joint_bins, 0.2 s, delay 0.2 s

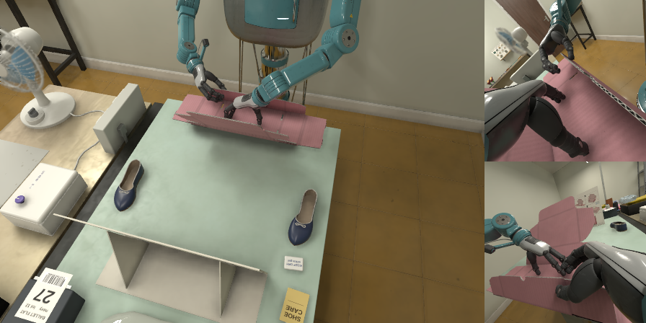R joints -8 29 -17 103 88 -28 -1, 388 -113 65, 5 89 -46, 100 -2 7, 34, tips 10 27 123, 21 76 125, 4 77 125. L joints 46 9 -54 63 70 -65 -59, 459 -10 16, -4 -2 -100, 0 100 -2, 96, tips 16 8 123, 21 -104 125, 4 -106 125. Torso joints 369. Base. Camera 1296 244 850, -60 -19 -78, -28 96 -3

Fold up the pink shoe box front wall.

119 131 145 123 147 109 112 164 130 114 129 128 137 128 128 138 128 126 134 129 141 129 125 132 234 129 124 130 127 129 129 128 128 128 128 128 128 128
